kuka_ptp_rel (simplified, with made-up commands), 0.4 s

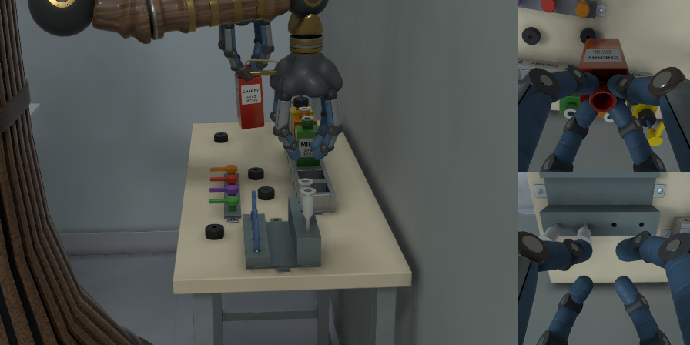R joints 69 24 -81 91 24 -94 -32, 598 -319 197, 0 1 -100, 71 71 1, 41, tips 0 -30 179, 31 0 179, 0 30 178, -30 0 179. L joints -68 -1 44 111 -3 -109 -14, 501 84 264, 5 5 -100, -81 59 -1, 20, tips 0 19 178, 21 0 178, 0 -21 178, -19 0 178. Torso joints 713. Base. Camera 458 -1734 656, 3 94 -34, 100 -4 -1

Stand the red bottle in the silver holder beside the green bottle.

R: PTP_REL {A1 2.20, A2 0.11, A3 -0.58, A4 -2.54, A5 -0.31, A6 2.64, A7 -2.31}
R: GRIP(40.8)
L: PTP_REL {A1 2.98, A2 13.32, A3 -1.87, A4 -9.36, A5 -10.26, A6 0.64, A7 -7.47}
L: GRIP(5.6)
